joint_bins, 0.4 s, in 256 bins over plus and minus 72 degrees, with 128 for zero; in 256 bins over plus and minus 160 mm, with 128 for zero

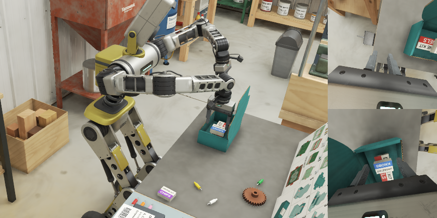R joints 110 12 -109 75 -66 81 -32, 495 -29 100, 0 1 -100, -100 0 0, 78. L joints 122 63 -108 118 -85 84 -126, 422 260 142, 26 0 -97, 1 -100 0, 29. Torso joints 344. Base. Camera 842 -1420 1020, -34 78 -53, 89 45 9

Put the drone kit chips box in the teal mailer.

132 160 123 150 125 124 119 181 128 128 128 128 128 128 128 68 128 128 128 128
